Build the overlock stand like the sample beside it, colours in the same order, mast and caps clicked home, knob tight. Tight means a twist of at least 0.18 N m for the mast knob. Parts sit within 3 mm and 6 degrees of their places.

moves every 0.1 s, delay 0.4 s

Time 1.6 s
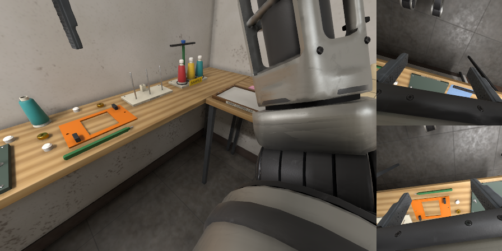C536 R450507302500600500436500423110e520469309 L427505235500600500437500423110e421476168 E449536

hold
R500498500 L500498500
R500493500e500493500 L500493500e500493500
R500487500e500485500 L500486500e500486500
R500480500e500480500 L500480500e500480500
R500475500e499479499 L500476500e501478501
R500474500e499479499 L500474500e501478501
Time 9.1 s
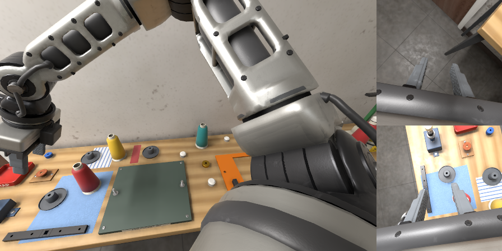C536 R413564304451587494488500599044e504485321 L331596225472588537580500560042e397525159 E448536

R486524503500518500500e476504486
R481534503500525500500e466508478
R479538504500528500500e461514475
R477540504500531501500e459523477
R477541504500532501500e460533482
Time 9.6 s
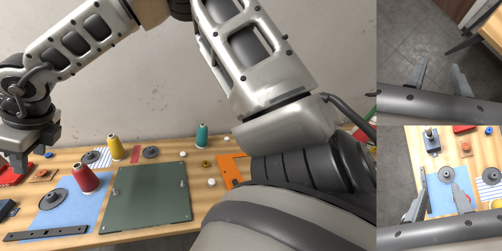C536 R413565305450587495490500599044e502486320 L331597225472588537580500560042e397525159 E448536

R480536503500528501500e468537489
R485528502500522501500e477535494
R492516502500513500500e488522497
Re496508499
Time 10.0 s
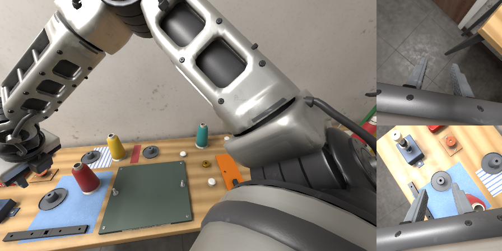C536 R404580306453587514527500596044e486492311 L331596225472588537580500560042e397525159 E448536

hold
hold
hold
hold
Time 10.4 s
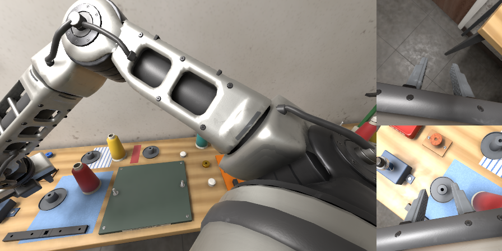C536 R397594307460587530560500580044e475506308 L331597225472589537580500560042e397525159 E448536

R499511502e498511504
R497522504e496522508
R497525504e496526509
R498522502e498523508
R500523501e498524507
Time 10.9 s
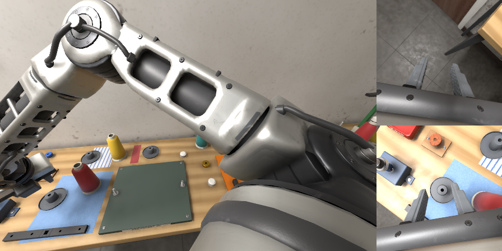C536 R396594308461587531562500579044e475506308 L331596225472588537580500560042e397525159 E448536

R500522500e499523506
R500517500e501519506
R499509500e500512503
Re499506501
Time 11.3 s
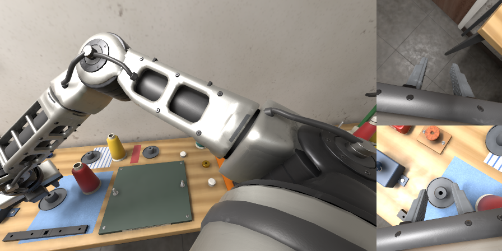C536 R396603309461587531562500579044e474516311 L331597225472588537580500560042e397525159 E448536

R500501499
hold
R500500500500500500460
R500500500500500500460
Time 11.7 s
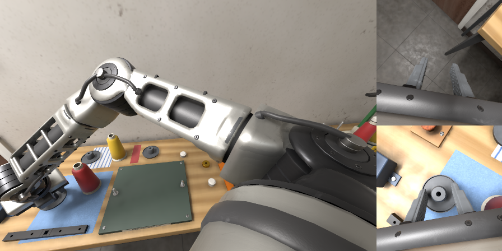C536 R395611309461587531562500579044e474524313 L331596225472588537580500560042e397525159 E448536

R500500500500500500460
R500500500500500500490
R500500500500500500490
R500500500500500500490
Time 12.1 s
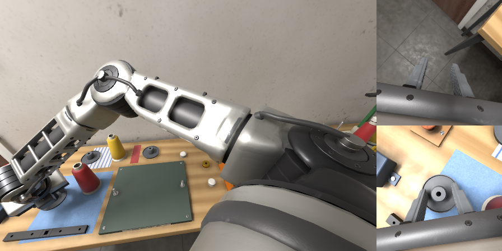C536 R395612309461587531562500579030e474525313 L331597225472588537580500560042e397525159 E448536

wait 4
R500483500e505495507 L512493496500493500500e506500486
R501465500500502500500e509486510 L524484493500486500500e512498474
R508450498500507500500 L533475489500481500500e516499468
R516446494500511500500 L539472487500477500500
R527445493500513500500 L543470485500474500500
R539450493500513500500 L546468485500472500500
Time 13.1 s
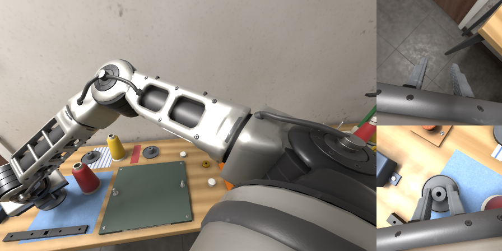C536 R396609309461587531562500579027e475524314 L333596225471589536578500563042e399525157 E448536

R550459496500514500500 L548467484500472499500
R558469500500514499500 L548468484500472499500
R563480505500514499500e535471512 L547469484499472499500
R566490509500515499500 L545470485499474499500
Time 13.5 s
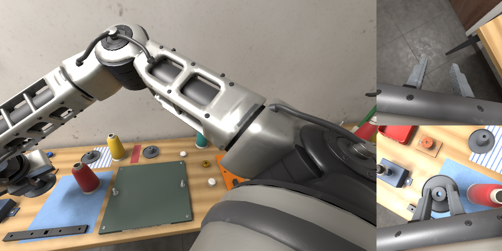C536 R402586307465586536572500569027e480509317 L349584219460588525553500585042e406525144 E448536

R567499514500515499500 L539475487499478499500
R566505518500515499500 L531481490499483499500
R565510522500514499500e540497519 L518490494499490499500
R563513526500514499500e543501519 L507497498
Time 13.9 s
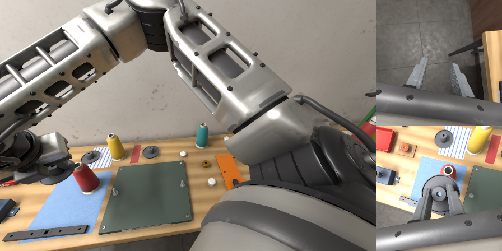C536 R426572307472586542584501554027e494495322 L370569213453588507514500599042e410525138 E448536

R559514530500514500500e548517526
R553513533500514500500e554537532
R542510534499512499500e552543527
R529505530500509499500e544536517 L500500500500500500500
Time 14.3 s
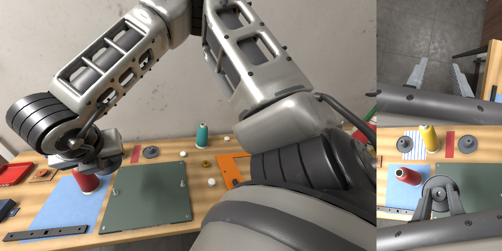C536 R454573314482586547594500535027e511491330 L382561208453588495489500599042e409522139 E448536

R515502518501505499500e524520508
R505501506
R500500501500501500500
hold
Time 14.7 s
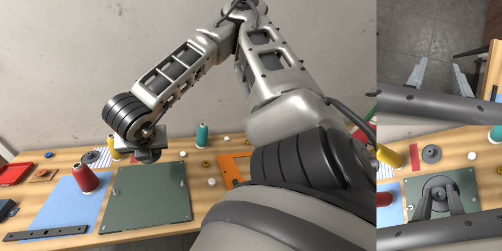C536 R475577325490587549598501518027e534503341 L383561208453588494489500599042e409521140 E448536

hold
B500500495
B501500487
B502500477
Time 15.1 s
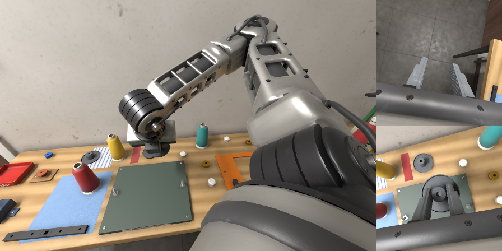C536 R481578332494586550599500512027e540509343 L383561208453588494488500599042e409522140 E448536

L500500501 B504500468
R501500500 B505500459
L499500501 B506500451
B506500444
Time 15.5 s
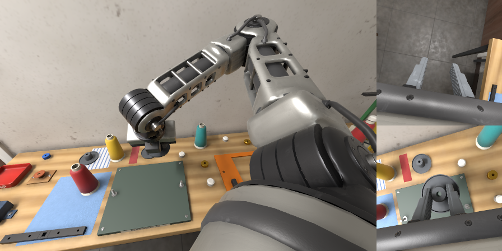C536 R480578332494586550599500511027e541509343 L383561208453588494488500599042e408522141 E448536

L500500501 B507499438
B508499432
R501501501 B508499427
B508500423
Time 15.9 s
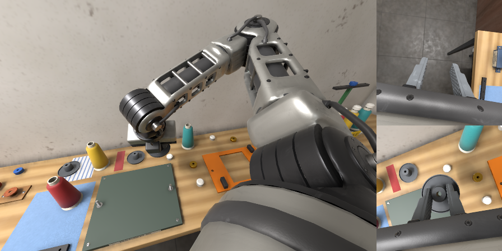C536 R481578332494587550599500511027e541509343 L383561208453588494488500599042e409522140 E448536

B509500421
B509499420
B509499420
B509499420
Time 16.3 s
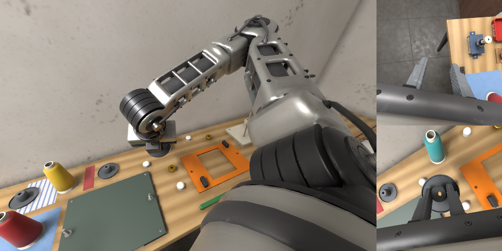C536 R481578332494587550599500511027e541509343 L383561208453588494488500599042e409521140 E448536

B509500422
B509500425
B508499430
B507499435
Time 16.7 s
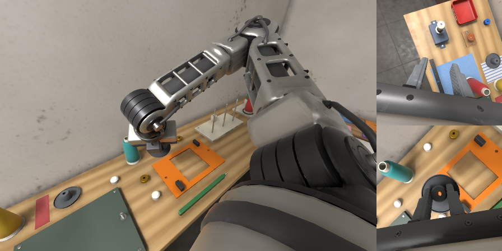C536 R481578332494587550599500511027e541509343 L383561208453588494488500599042e409521140 E448536

R500499500 B506500441
B506500448
B505500455
R499500500 B504500464
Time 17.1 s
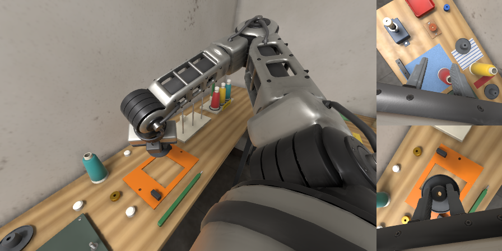C536 R481578332494587550599500511027e541509343 L383561208453588494488500599042e409521140 E448536

L500500499 B503500473
B502500482
L500500499 B501500491
R499500500
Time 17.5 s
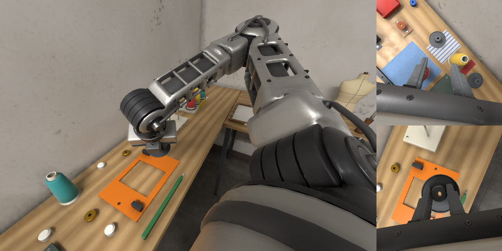C536 R481578332494587550599500511027e541509343 L383561208453588494488500599042e409521140 E448536

hold
hold
hold
R498497516500493500500
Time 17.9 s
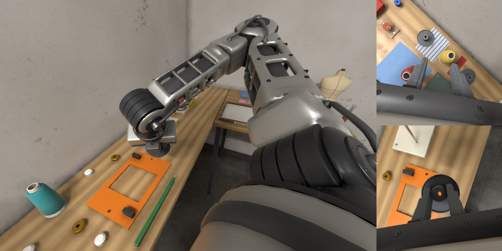C536 R481578332494587550599500511027e541509343 L383561208453588494488500599042e409522140 E448536

R496493533500486500500e539521502
R496491546500480500500
R495489554500476500500
R493487559501473500500
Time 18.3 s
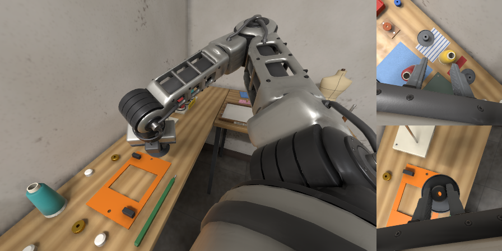C536 R480578332494587550599500511027e540509343 L383561208453588494489500599042e409522140 E448536

R493487561501472500500
R494488562501472500500
R494490562500472500500
R494493561500472500500
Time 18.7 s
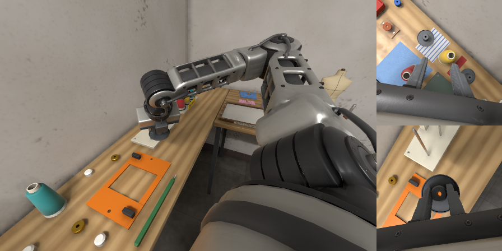C536 R479575347483587547594500534027e558518342 L383561208453588494489500599042e409522140 E448536

R493496558501473500500
R494503549501477501500
R495508536501482501500
R497506519501489500500
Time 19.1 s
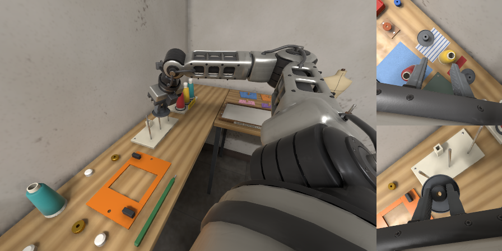C536 R476570377464587534569501572027e565523340 L383561208453588494488500599042e409522140 E448536

R498502505
hold
hold
hold
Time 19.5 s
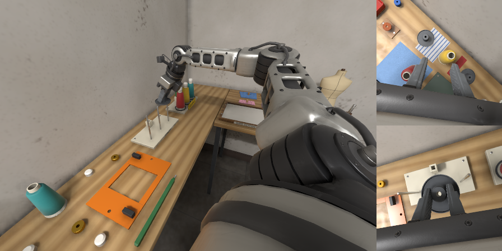C536 R474571399454586520541501591027e557522343 L383561208453588494488500599042e409522140 E448536

hold
R501501508
R502502517
R502502521
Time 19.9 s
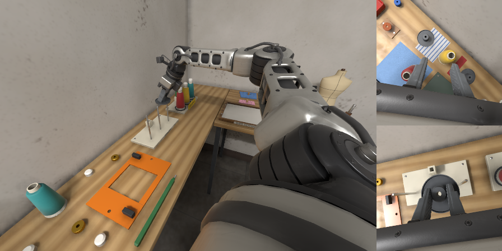C536 R474571400454587519538500593027e555522344 L383561208453588494488500599042e409522140 E448536

R502502521
R502502520
R503502519
R502503514
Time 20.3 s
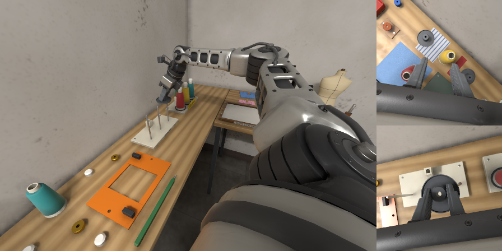C536 R474572405454587519538500593027e553522345 L383561208453588494488500599042e409522140 E448536

R501505508
R500506503
R500507501
R500507500
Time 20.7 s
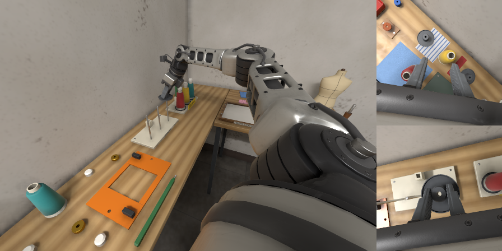C536 R476573413454587519538500593027e546523346 L383561208453588494488500599042e409522140 E448536

R500506500
hold
hold
R500500500
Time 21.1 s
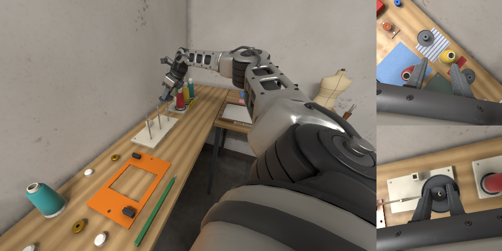C536 R476576415454587519538500593027e544524346 L383561208453588494488500599042e409522140 E448536

hold
R500502500
R501512500
R501525500
R500536500
R500541500
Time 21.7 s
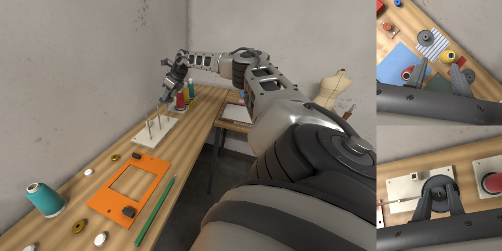C536 R476577415454587519538500593027e544525346 L383561208453588494488500599042e409522140 E448536

R500542500
R501540500
R500533500
R500526500
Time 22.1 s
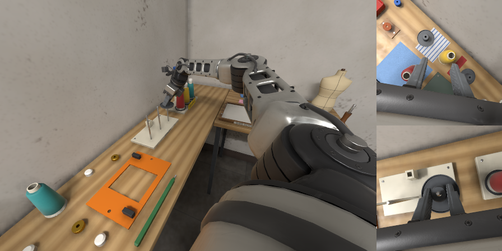C536 R476586415454587519538500593027e544528347 L383561208453588494488500599042e409522140 E448536

R500516500
R500508500500501500515
hold
R500501500
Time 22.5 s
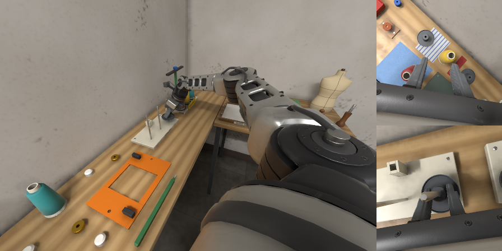C536 R476603415454587519538500593027e541536347 L383561208453588494488500599042e409522140 E448536

hold
hold
hold
R511488495
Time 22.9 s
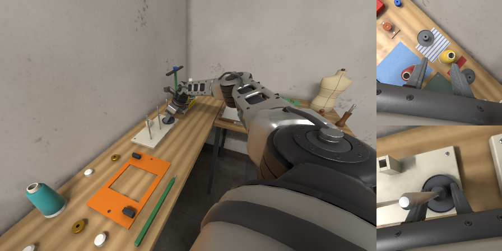C536 R476608415454587519539500592041e539538347 L383561208453588494488500599042e409522140 E448536

R522476490500500500524
R532467486
R532464479
R522467464
R507474450
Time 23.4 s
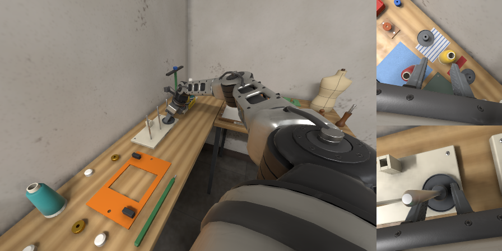C536 R477606414454587519538500592042e542537347 L383561208453588494488500599042e409522140 E448536

R491481443
R479486443
R472490444
R468493445
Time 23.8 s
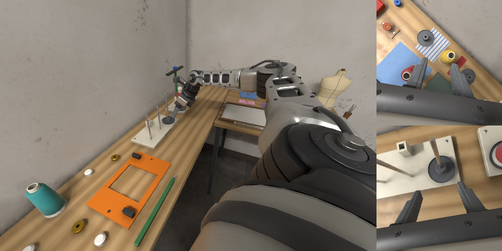C536 R489592404454586520539500592066e564531342 L383561208453588494488500599042e409522140 E448536

R465494446e485491507
R463495448499500500500e477487510
R461495449
R461496451
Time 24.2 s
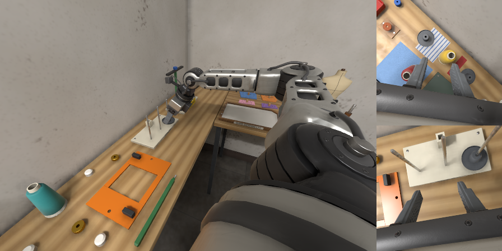C536 R482585380454586520539499592066e572531338 L383561208453588494488500599042e409522140 E448536

R459496451
R458496452e448484509
R457496453e443483505
R456496455e439487500
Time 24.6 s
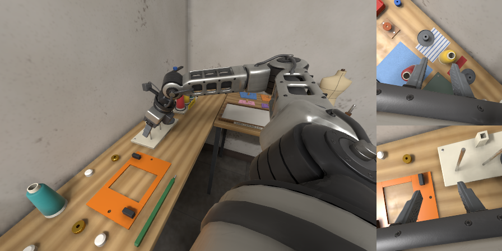C536 R466583357454587520539500592066e563527342 L383561208453588494488500599042e409522140 E448536

R455496457e438489495
R453497457e437491489
R452496458e438492483
R451496460e441495478
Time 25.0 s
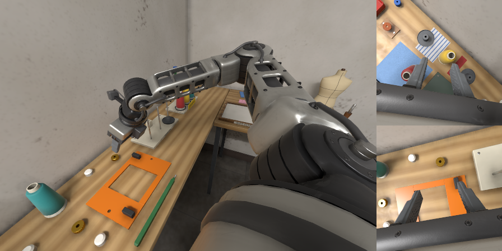C536 R448581336454587519539500592066e541520346 L383561208453588494488500599042e409522140 E448536

R451496463e446498475
R452497467e450501472
R457496475
R466497484
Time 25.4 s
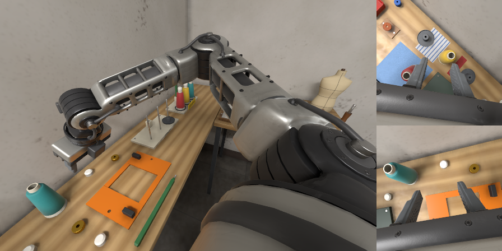C536 R427579317454587519539500592066e513516342 L383561208453588494488500599042e409522140 E448536

R481498492500500501500
R494499498
hold
R500500501
